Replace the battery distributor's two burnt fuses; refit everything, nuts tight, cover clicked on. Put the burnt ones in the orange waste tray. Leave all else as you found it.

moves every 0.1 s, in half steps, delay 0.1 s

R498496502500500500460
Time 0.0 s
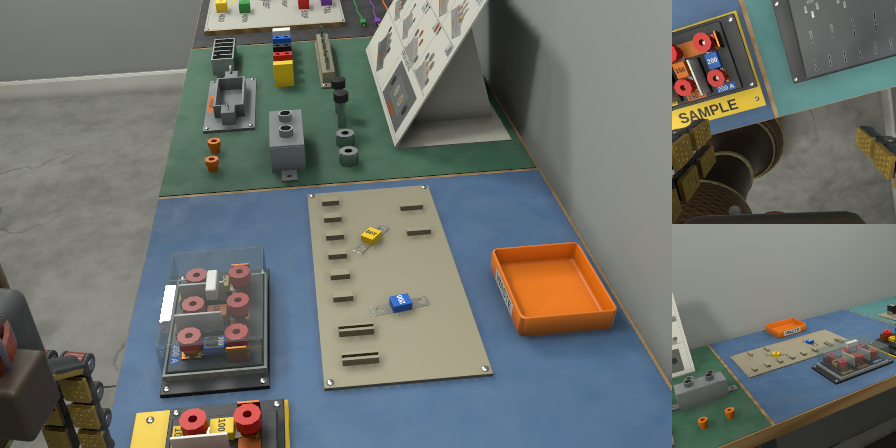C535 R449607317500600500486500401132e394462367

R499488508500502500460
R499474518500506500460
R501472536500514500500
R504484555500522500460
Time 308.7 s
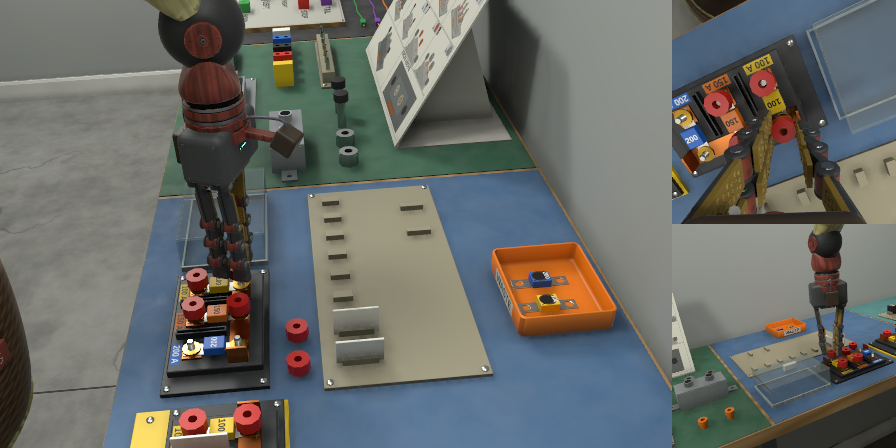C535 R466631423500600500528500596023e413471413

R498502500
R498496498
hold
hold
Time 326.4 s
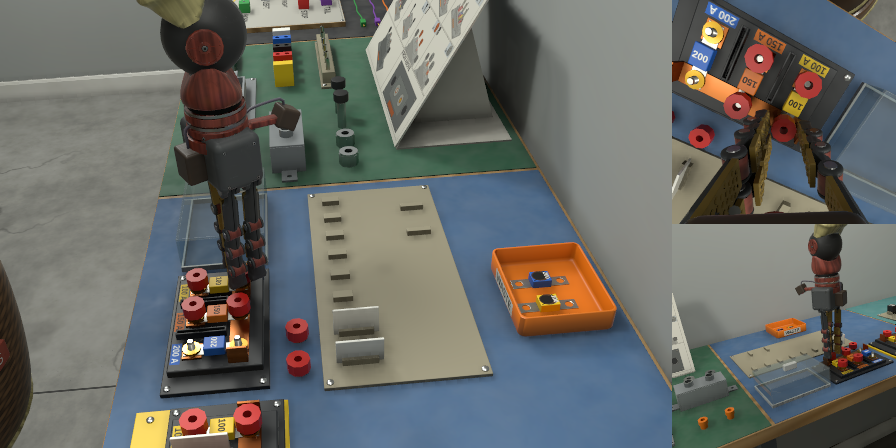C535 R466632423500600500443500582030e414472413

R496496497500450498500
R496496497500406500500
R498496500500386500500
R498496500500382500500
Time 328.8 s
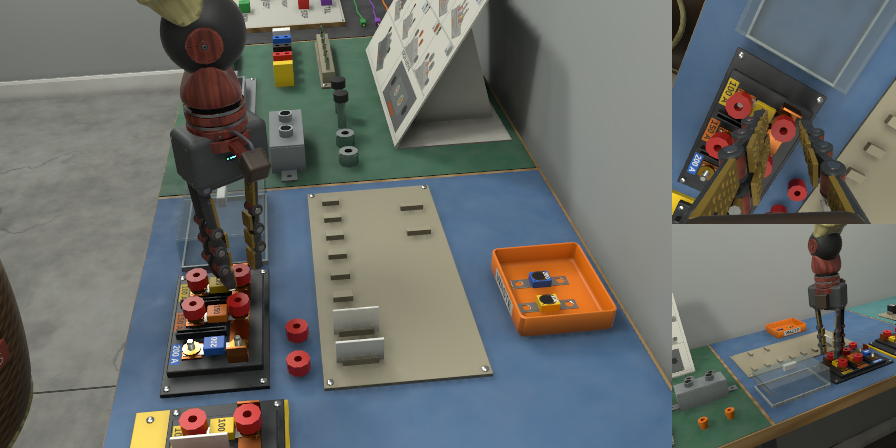C535 R466632423500600500573500568030e413472413

R498498500500430498500
hold
R496496497500496500500
hold
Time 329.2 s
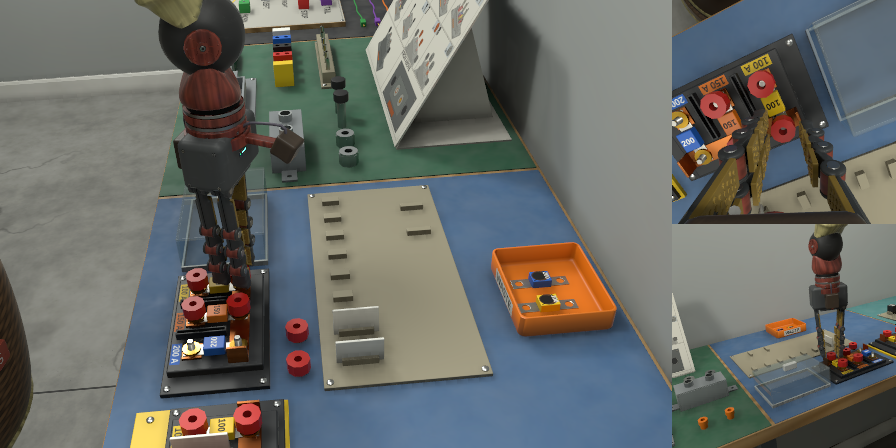C535 R466632423501600500529499596030e413472413

hold
R498496500500502500488
hold
hold
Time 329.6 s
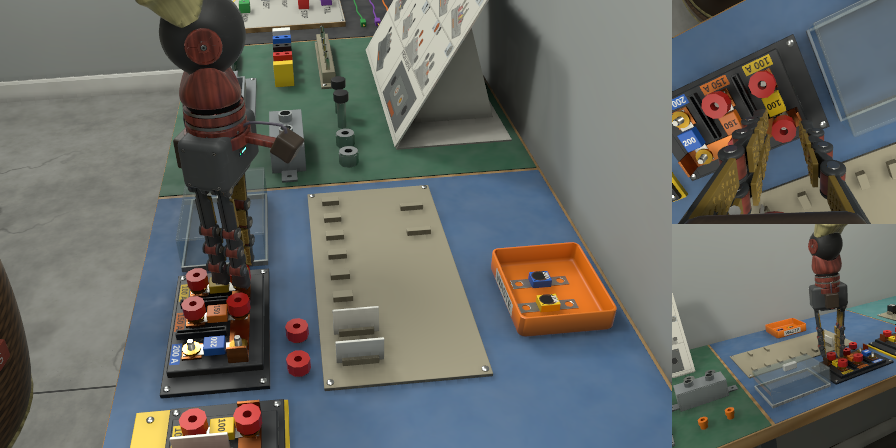C535 R466632423500600500529500596030e413472413

hold
hold
hold
hold
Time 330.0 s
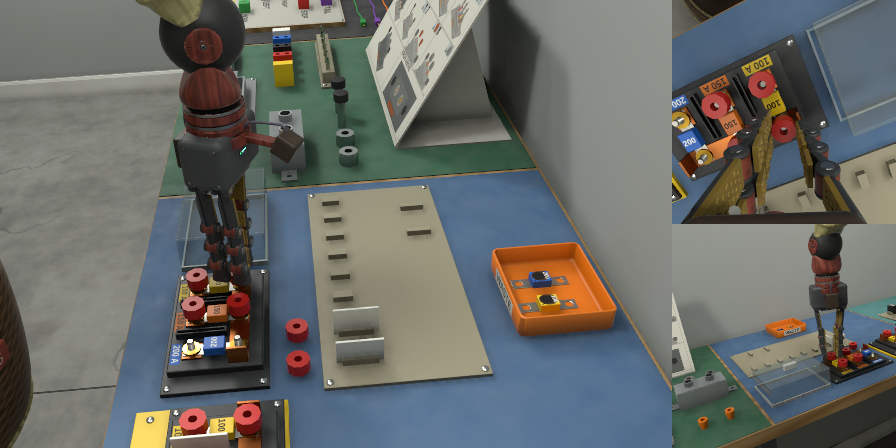C535 R466632423500600500529500596023e413472413

hold
R498498498500508500500
R498498498500548500500
R498498498500594500500
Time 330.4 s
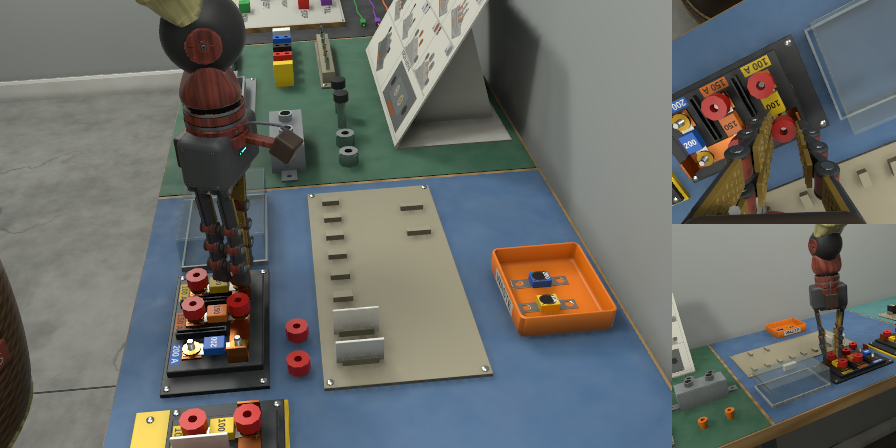C535 R466632423500600500536500593023e413472413

R498498500500616500500
R498498500500618500500
R498498498500618498500
R498498498500620498500
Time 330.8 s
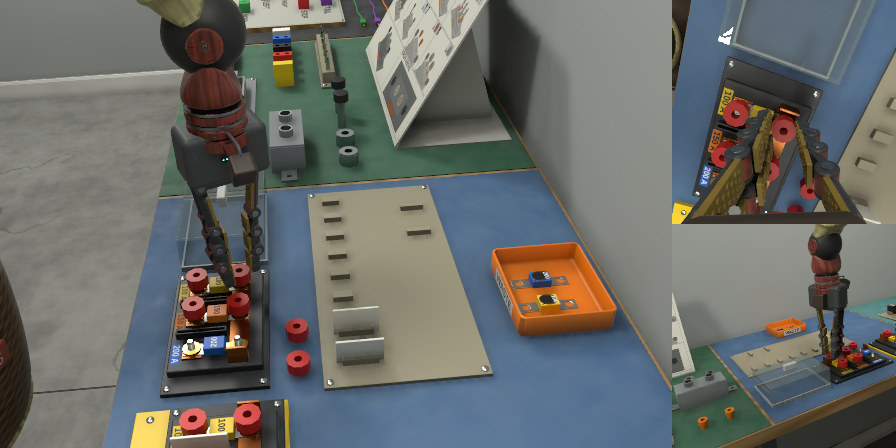C535 R466632423500600500594500535023e413472413

R498498498502620500500
R498498500502618500500
R498498500500618500500
R498498500500620500500
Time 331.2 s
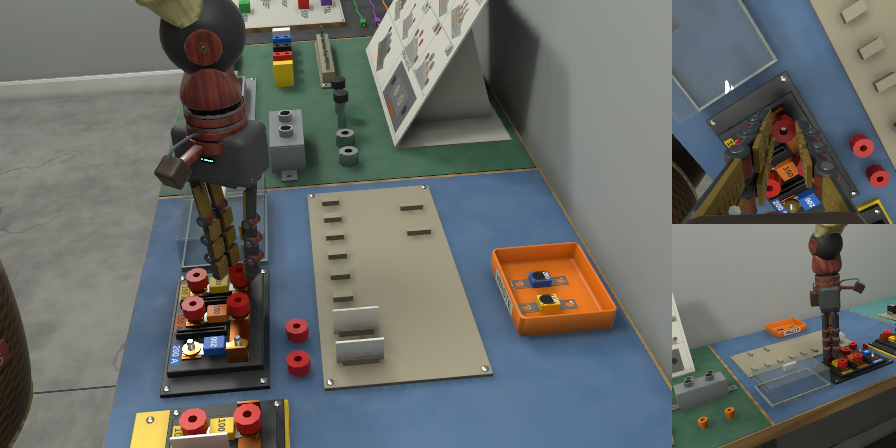C535 R466632423501600500586500449023e413472413

R498498500500620500500
R498498500500620500500
R498498500502618500500
R498498500502618498500
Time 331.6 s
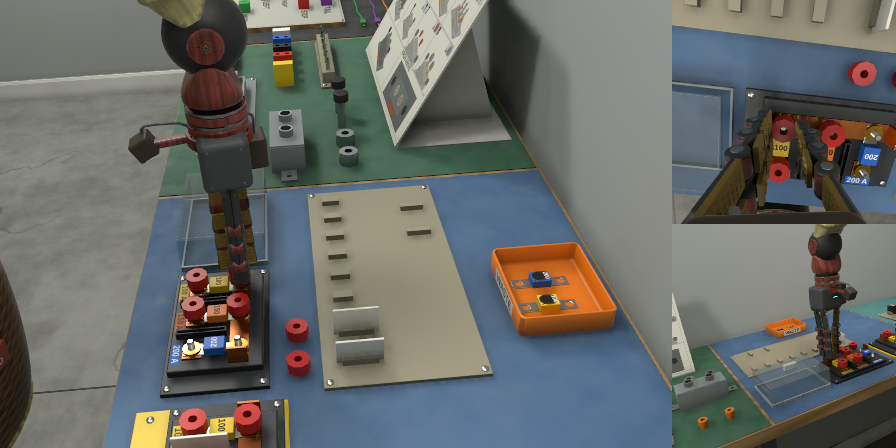C535 R466632422500600500513500401023e414472413

R498498500500620498500
R498498500500620500500
R498498502502620500500
R498498502502620500500
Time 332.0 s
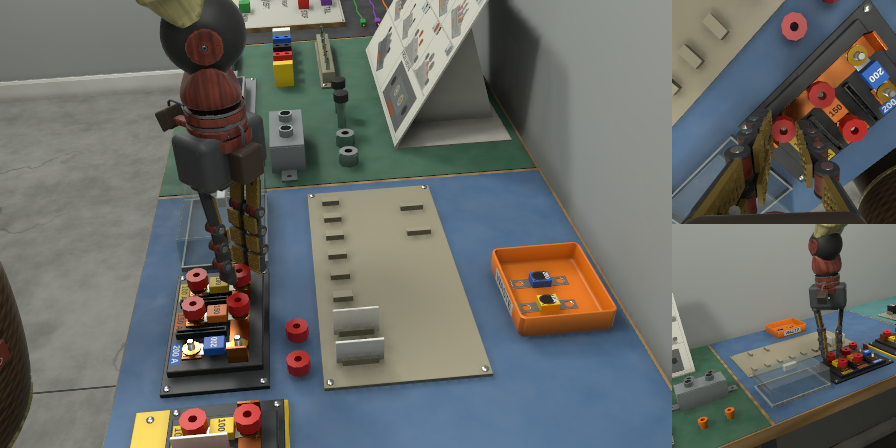C535 R466632422500600500431500428023e414472413

R498498502502618498500
R498498502500618498500
R498498502500620500500
R500498500502620500500
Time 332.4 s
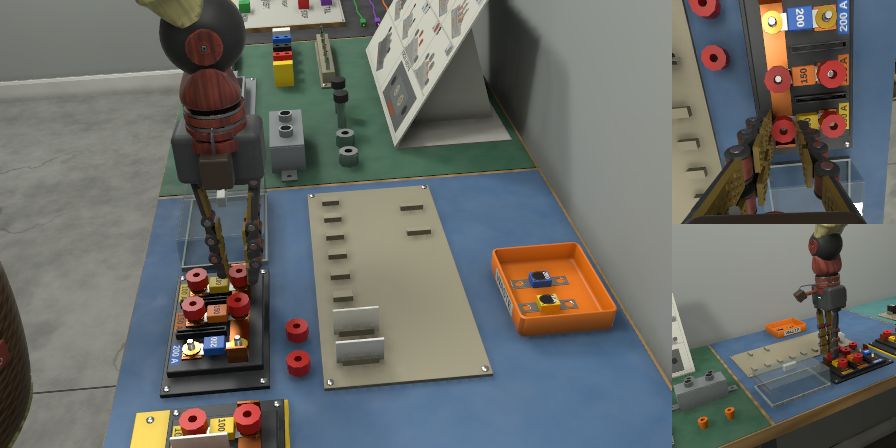C535 R466632422500600499400500509023e414472413

R500498500502620498500
R500498500500610498510
R500498500500570500508
hold
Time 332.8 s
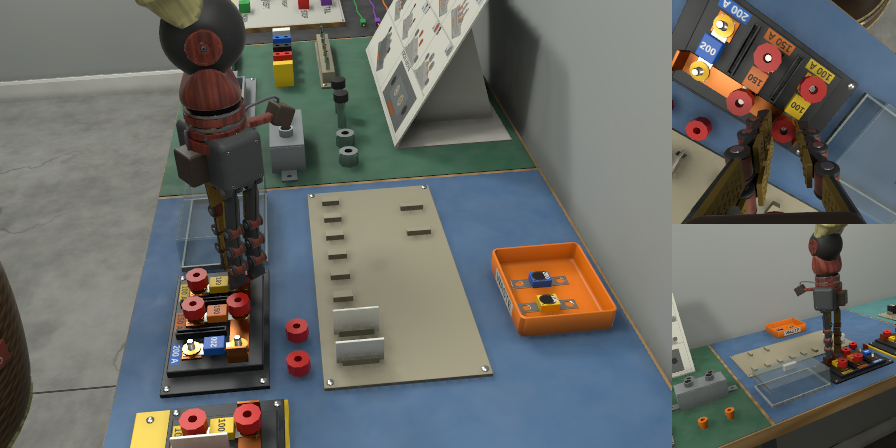C535 R466632422500600500439500579023e414472413

hold
hold
R496496497500500498500
R496496497500492498500
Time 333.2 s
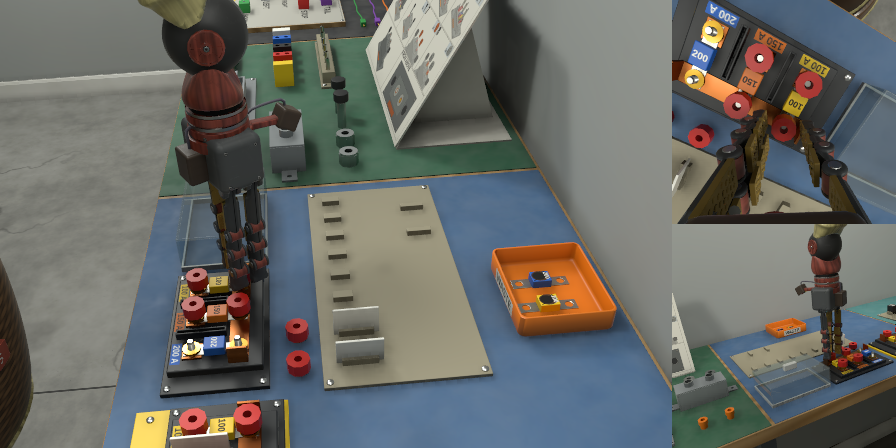C535 R466632423500600500443500582031e414472413

R498496500500450500500
R498496500500406500500
R498496498500386500500
R498496498500382500500
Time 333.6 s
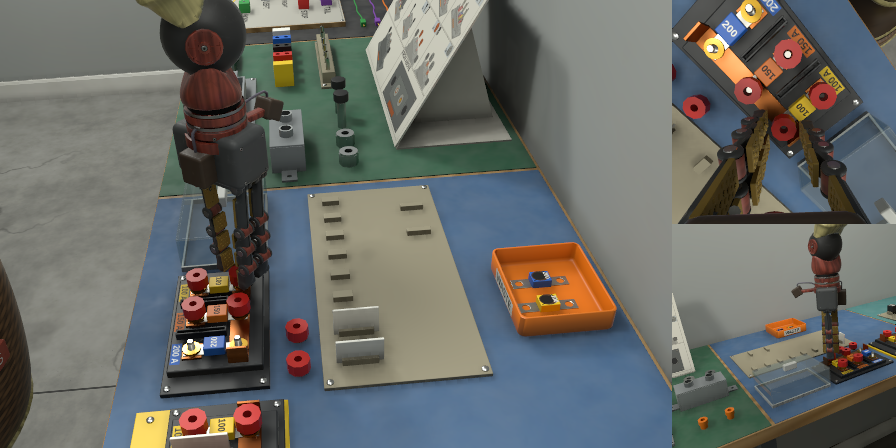C535 R466632423501600500412501547031e414472413

R498496498500380500500
R498496498500380500500
R498496498500380500500
R498496500500382500500
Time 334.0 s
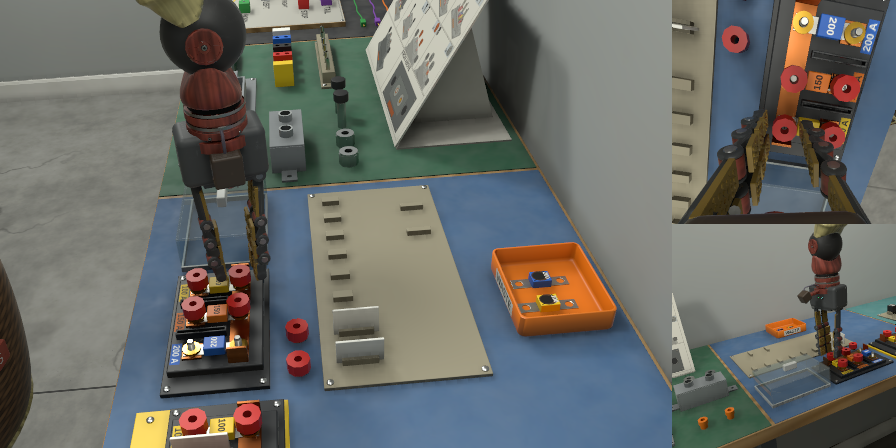C535 R466632423501600500408500460031e414472413

R496498499500382500500
R496498497500380500500
R498496498500380500500
R498496498500382500500
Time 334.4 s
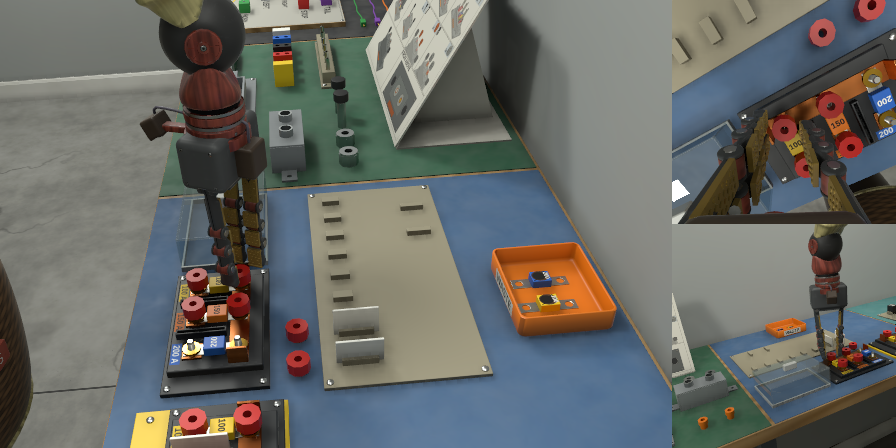C535 R466632423501600500474500403031e414472413

R498496500500382500500
R498498500500382500500
R498498498500382500500
R498498498500380500500
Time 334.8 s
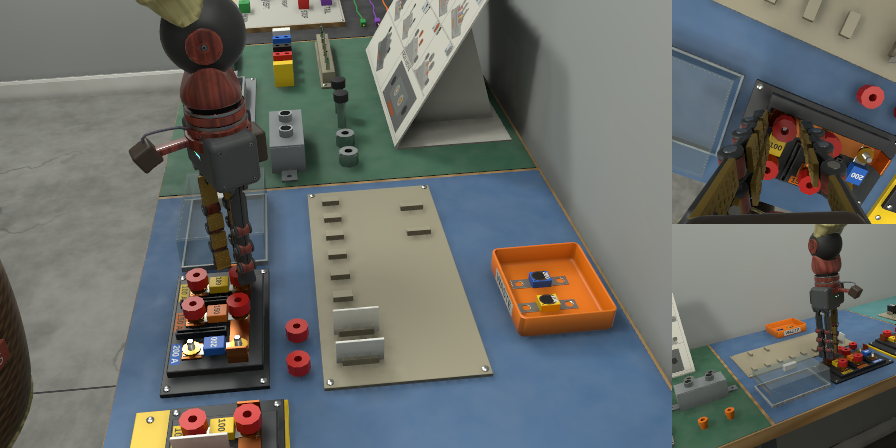C535 R466632423500600500559500419031e414472413

R498496498500380500500
R498496500500382500500
R496496499500382498500
R496498497500380498500
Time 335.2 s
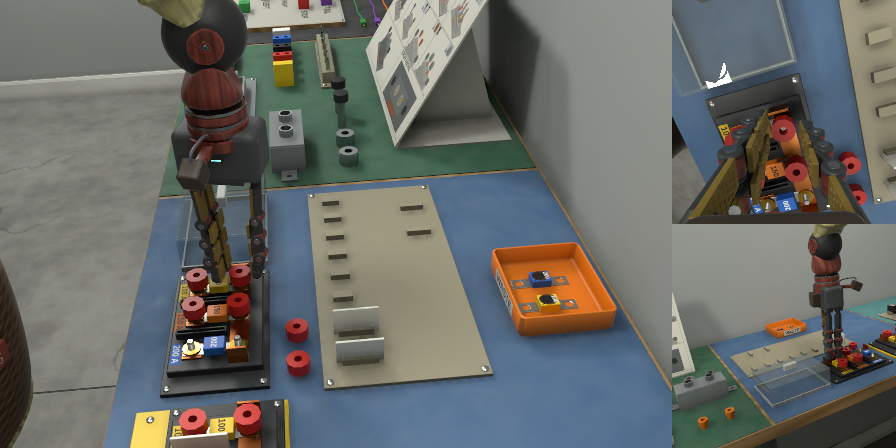C535 R466632423500600500600500496031e414472413

R498498498500380500500
R498496498500382500500
R498496500500382500500
R498498500500390500500
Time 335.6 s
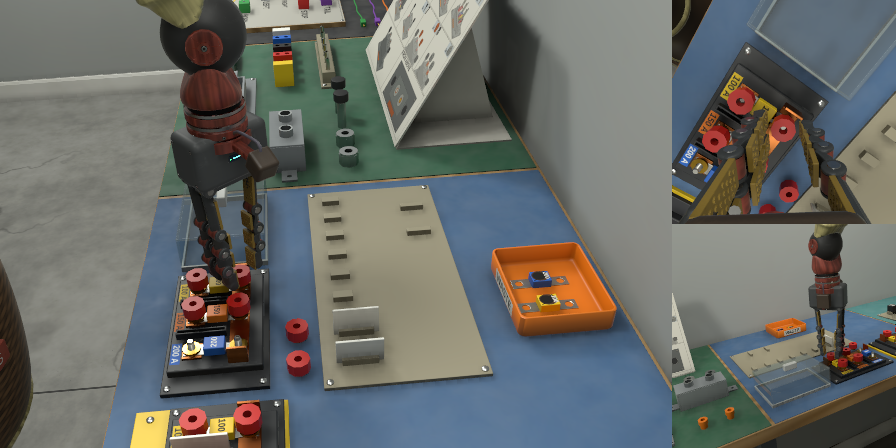C535 R466632423500600500566499575031e414472413

R498498498500430500500
hold
R496496497500496498500
hold
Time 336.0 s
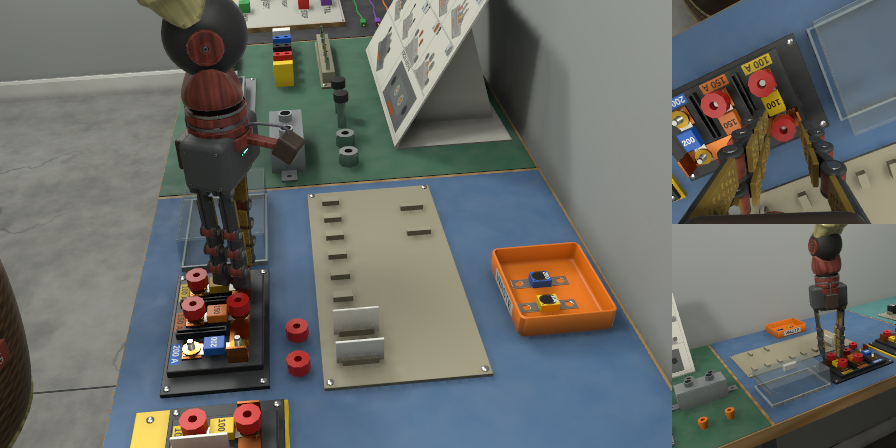C535 R466632423500600500529500596031e414472413

hold
R498498500500502500482
hold
hold
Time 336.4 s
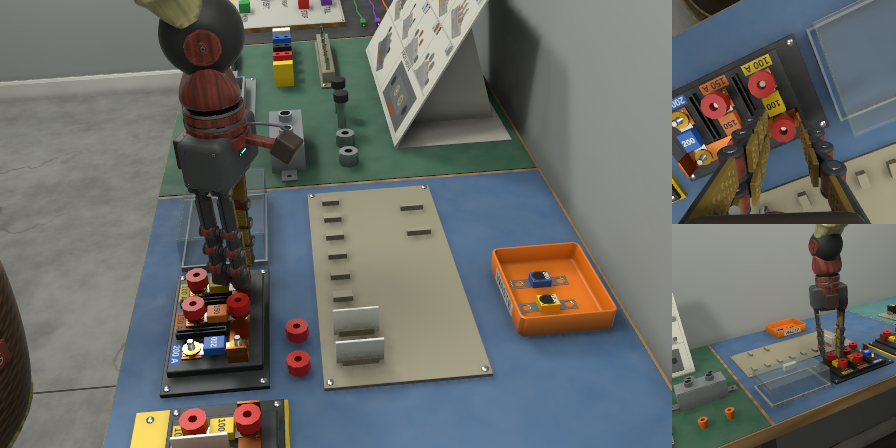C535 R466632423501600500529500596031e413472413

R498496498
hold
hold
hold
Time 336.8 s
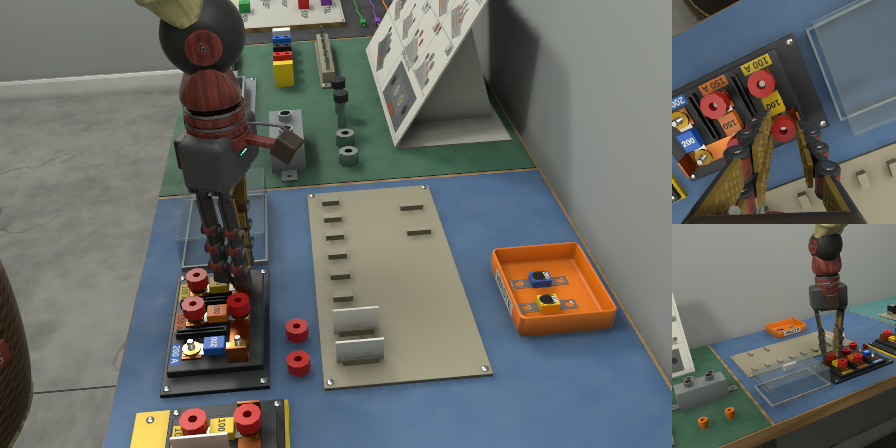C535 R466632423501600500529500596024e414472413

hold
hold
hold
R498496498500508500500
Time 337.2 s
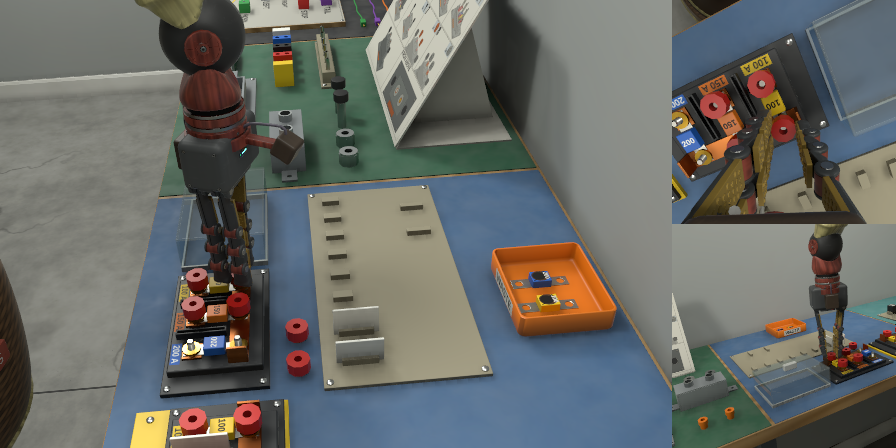C535 R466632423501600500529500596023e414472413

R498496498500548500500
R498496498500592500500
R498496500502612500500
R498496500502614500500
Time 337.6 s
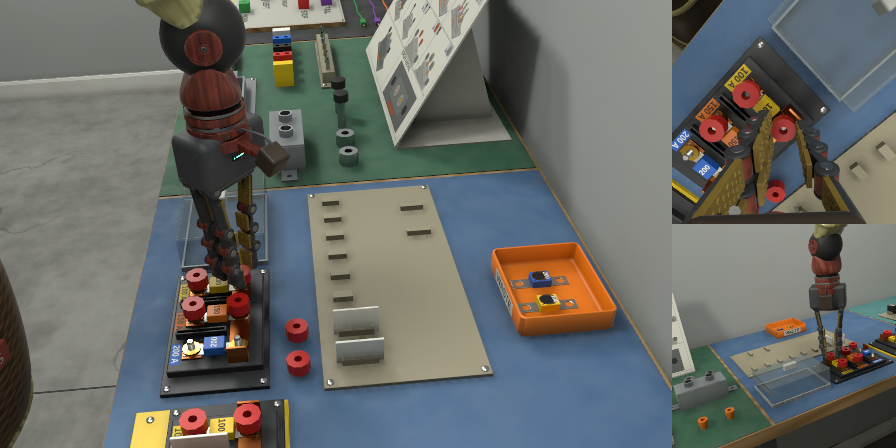C535 R466632423501600500569499572023e414472413

R498496500500616500500
R498496500500616500500
R498496500502616500500
R498496500502616500500
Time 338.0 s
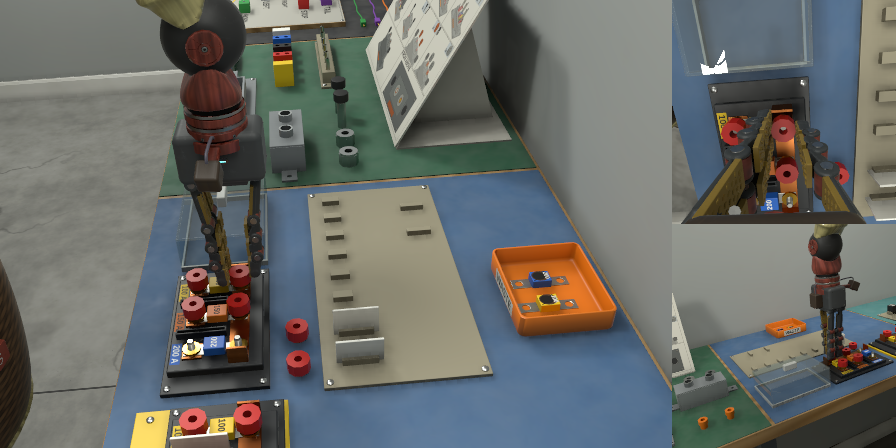C535 R466632422501600500600499494023e414472413

R498496500502616500500
R498496500502616500500
R498496500502616500500
R498496502502618500500
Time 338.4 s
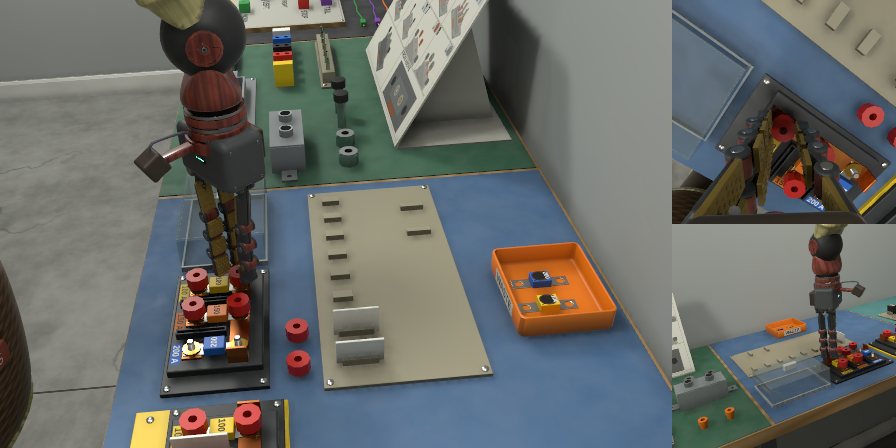C535 R466632422500600500560500420023e414472413

R498496502502618500500
R498496502502616500500
R498496502500616500500
R500496502500614498500
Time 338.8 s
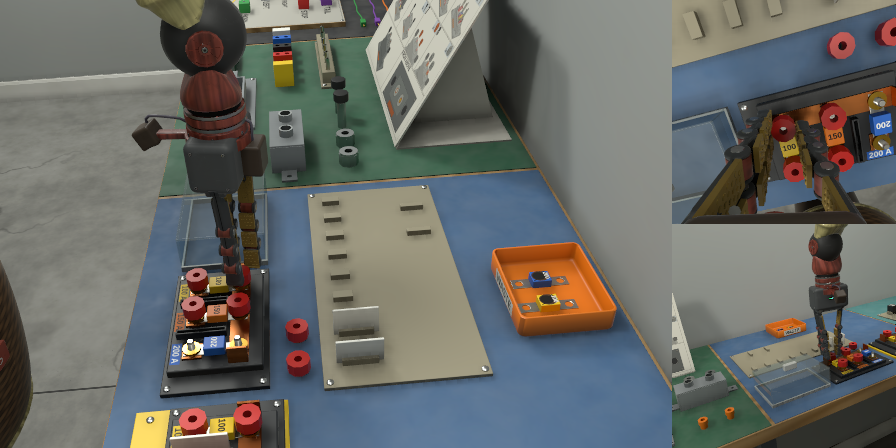C535 R466632422500600500476500403023e414472413

R500496502500598498500
R500496500500580500500
R500496500502562500500
R500496500500544498500
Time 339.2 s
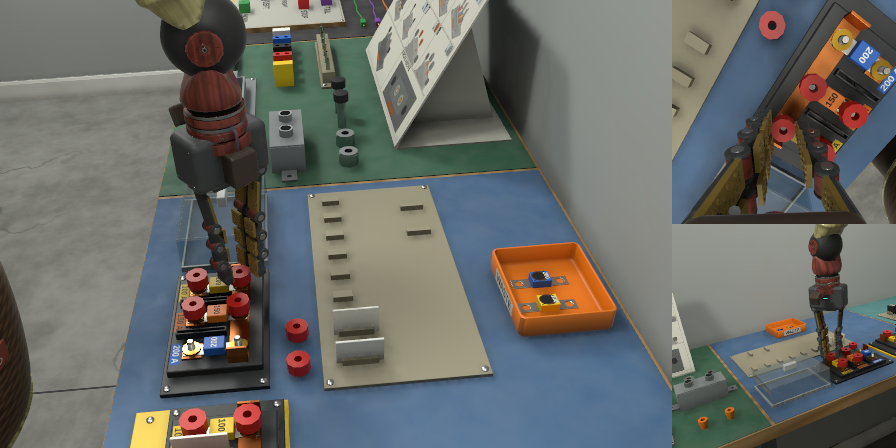C535 R466632422500600500421500439023e414472413

R500496500500524498500
hold
hold
R498496498500500500500
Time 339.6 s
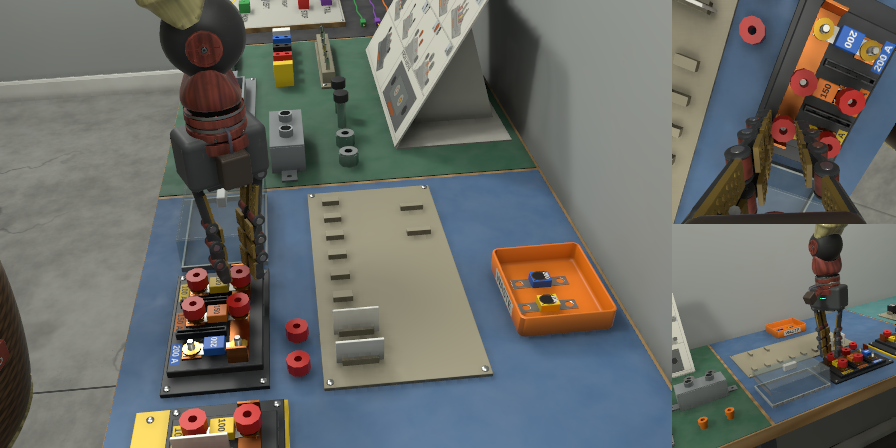C535 R466632422500600500413500451023e414472413

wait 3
R498496498500500500510
R498496498500500500508
hold
hold
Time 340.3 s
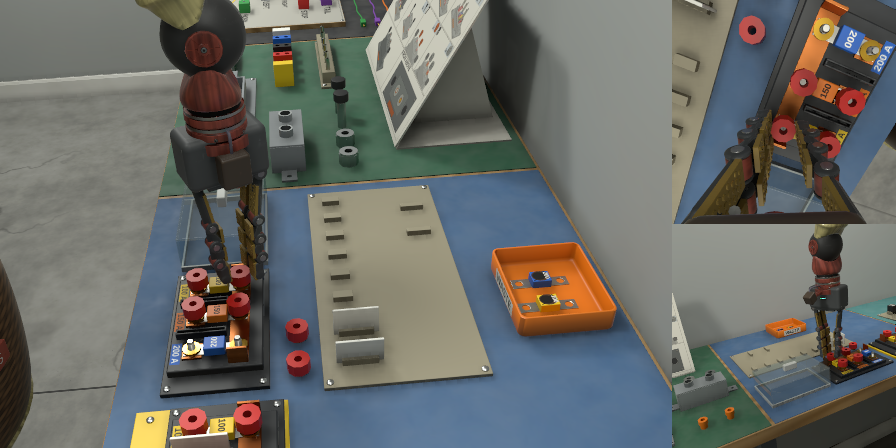C535 R466632422500600500413500451023e414472413

hold
hold
R496498499
hold
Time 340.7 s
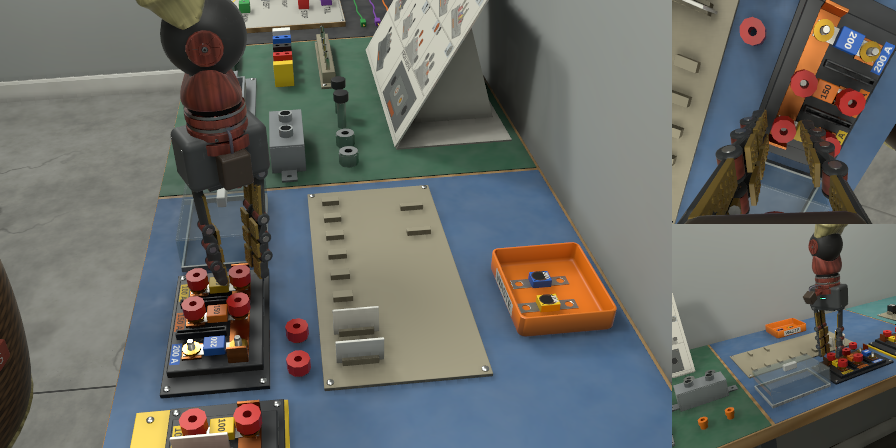C535 R466632422500600500413500451033e414472413

hold
hold
hold
hold
R500480498500498500500
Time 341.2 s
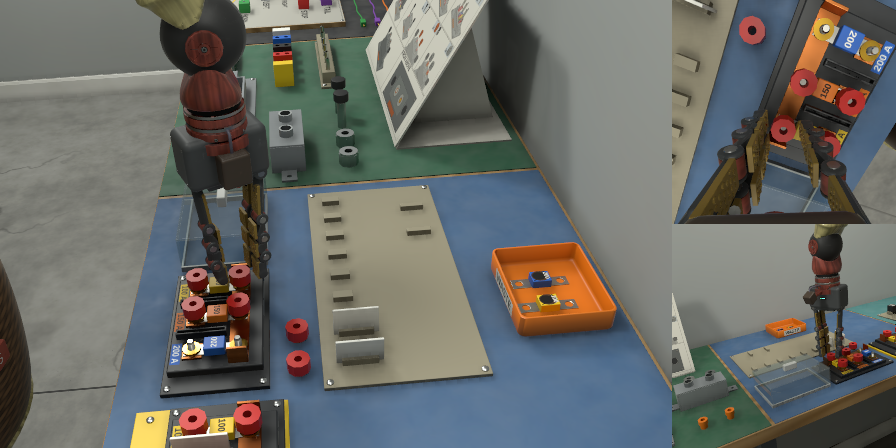C535 R466632422500600500413500451031e414472413

R503464496500492498500
R507466491502474498500
R513480484500456500500
R522492477500438500500
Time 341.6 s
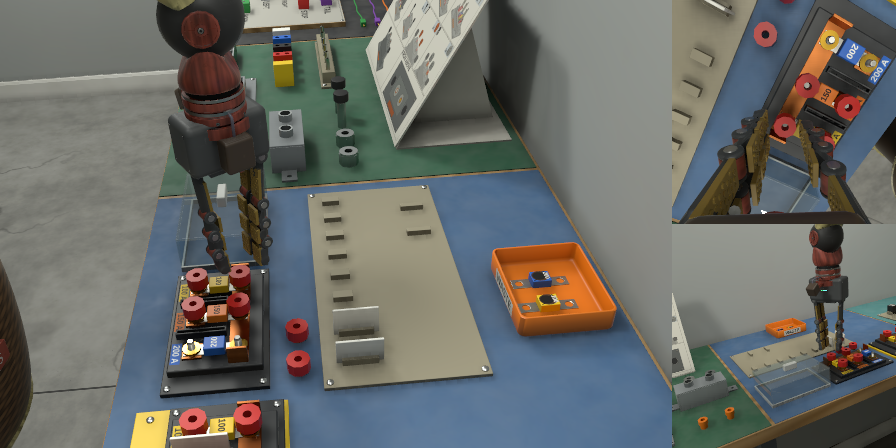C535 R467627421501600501420501440031e411469412

R526500472500422500500
R529500468500410500500
R529498466498404500500
R529498466498404498500
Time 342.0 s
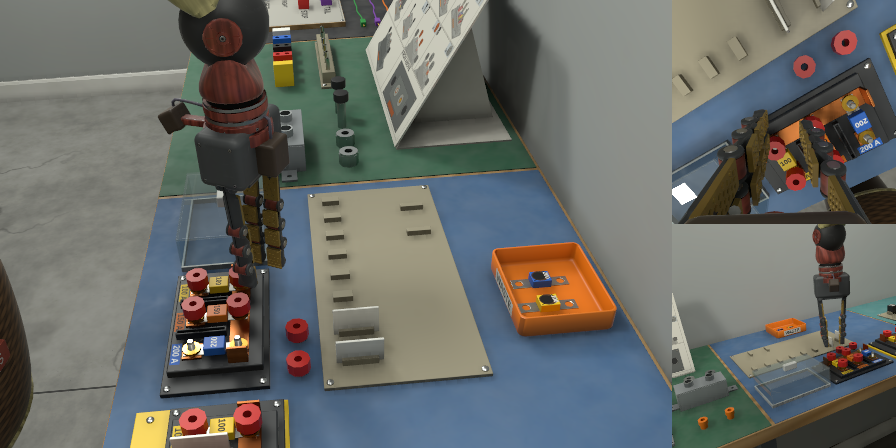C535 R473627415500600501469501405031e414470409

R529498466500404498500
R527500468500408500500
R527502470498414500500
R522508475498428498500
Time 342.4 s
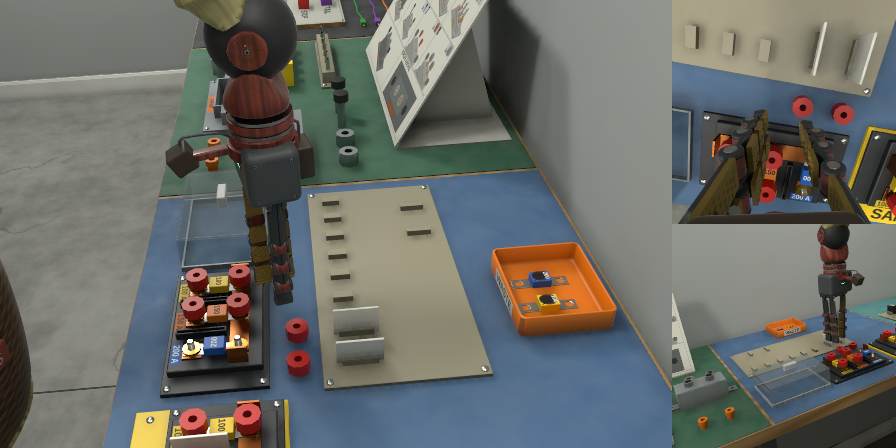C535 R480628408500600501537501407031e418473405

R515516480500444498500
R508526487500464500500
R503532492500482500500
R500522498
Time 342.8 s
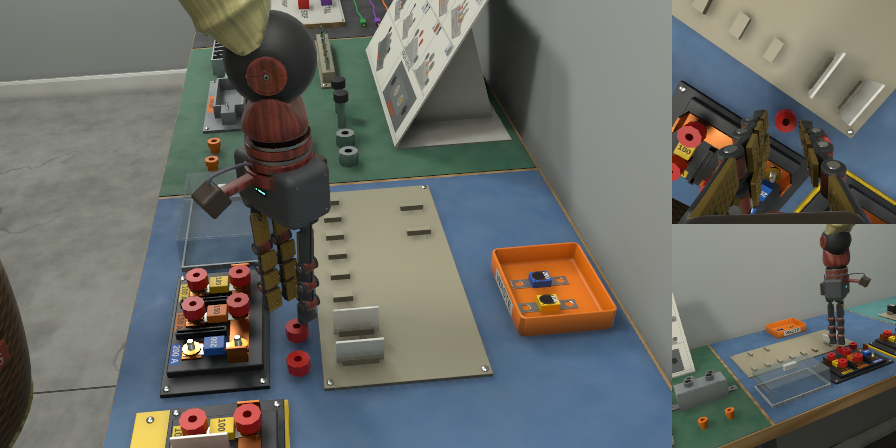C535 R483633405500600501568501427031e423476403

hold
hold
R496496497
hold
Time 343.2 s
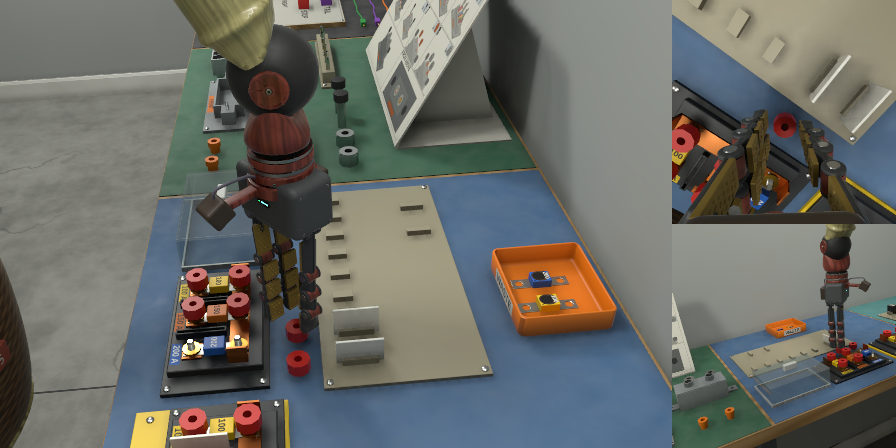C535 R484635405500600501569500428031e424478403

R498506498
R498514498
R496518497498498500500
R496516497
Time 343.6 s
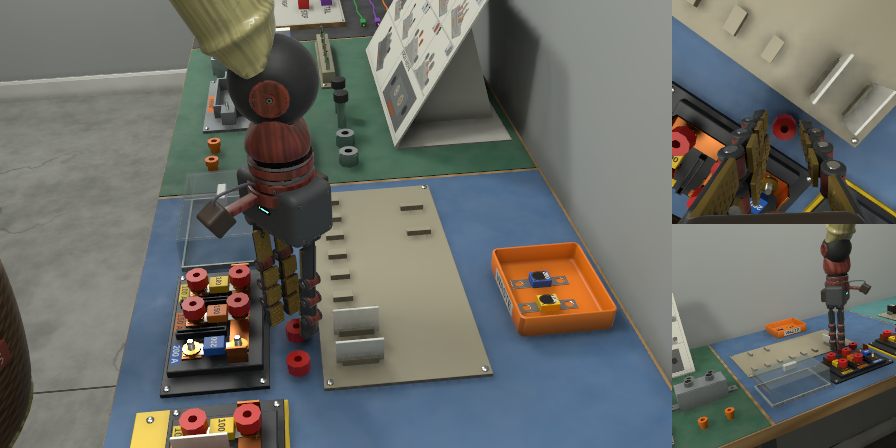C535 R484637404500600500569500428031e425480403

R496508497
R496500497
R498496498500500498500
R496498499500500498488
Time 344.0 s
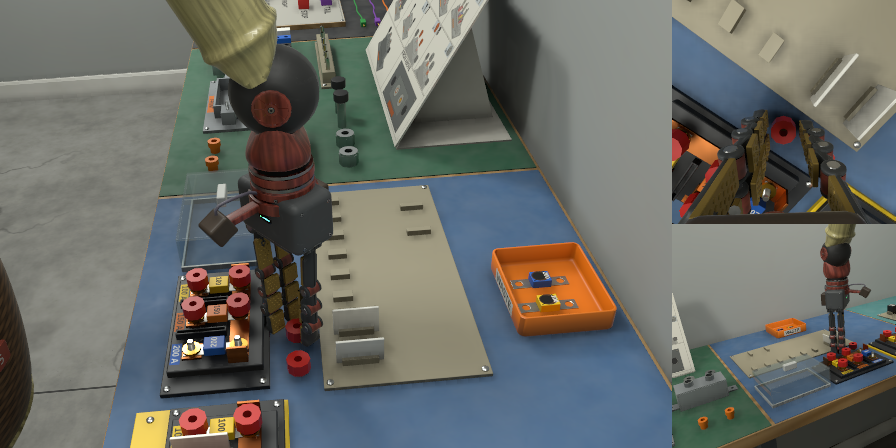C535 R484639404500600500570499428031e427481403

hold
hold
hold
R498496498
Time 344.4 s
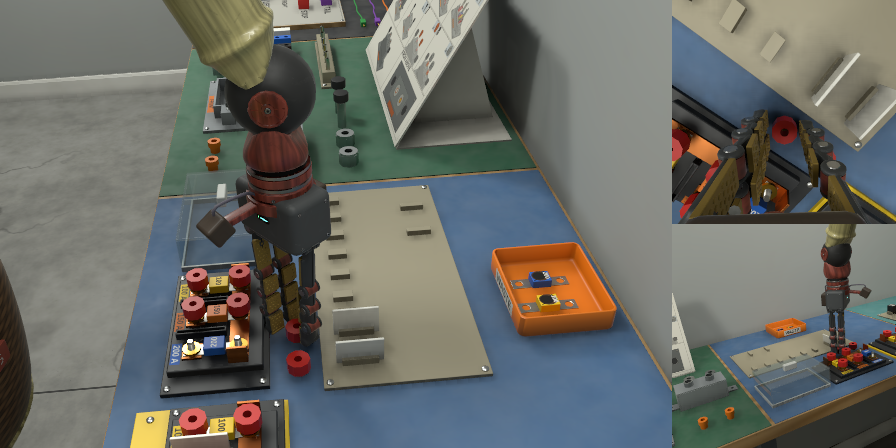C535 R483640404501600500570499428029e427481403

hold
hold
hold
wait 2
R498476500
